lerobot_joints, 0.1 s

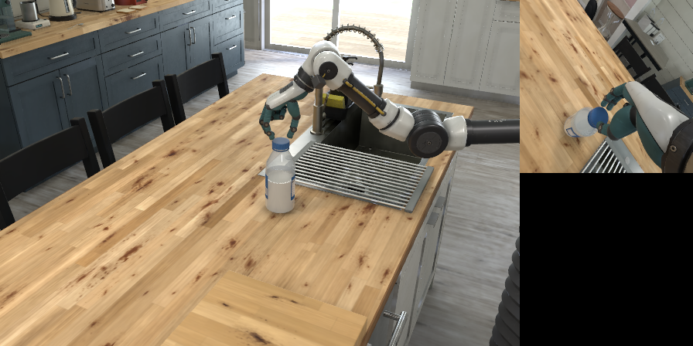R joints 82 21 51 4 -93 1, 660 -464 1144, 0 0 -100, 94 -33 0, 31, tips 14 24 124, 24 69 125, 6 69 125, -10 40 66, -22 39 59. Torso joints 311. Camera 1082 724 1710, -26 -84 -48, -96 30 -1
{"j1.pos": 82.2, "j2.pos": 21.4, "j3.pos": 50.7, "j4.pos": 4.1, "j5.pos": -93.0, "j6.pos": 1.4, "grip.pos": 32, "thumb_x.pos": 14.4, "thumb_y.pos": 23.7, "thumb_z.pos": 124.0, "index_x.pos": 23.5, "index_y.pos": 69.4, "index_z.pos": 125.5, "middle_x.pos": 6.4, "middle_y.pos": 69.4, "middle_z.pos": 125.3, "ring_x.pos": -10.0, "ring_y.pos": 40.2, "ring_z.pos": 65.9, "little_x.pos": -21.6, "little_y.pos": 39.2, "little_z.pos": 59.5, "t1.pos": 310.6}

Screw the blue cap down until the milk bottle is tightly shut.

{"j1.pos": 79.8, "j2.pos": 21.8, "j3.pos": 53.1, "j4.pos": 4.9, "j5.pos": -93.1, "j6.pos": 1.9, "grip.pos": 32, "thumb_x.pos": 14.6, "thumb_y.pos": 23.3, "thumb_z.pos": 124.1, "index_x.pos": 23.6, "index_y.pos": 69.5, "index_z.pos": 125.6, "middle_x.pos": 6.4, "middle_y.pos": 69.6, "middle_z.pos": 125.4, "ring_x.pos": -9.9, "ring_y.pos": 40.2, "ring_z.pos": 65.1, "little_x.pos": -21.4, "little_y.pos": 39.3, "little_z.pos": 59.6, "t1.pos": 310.6}
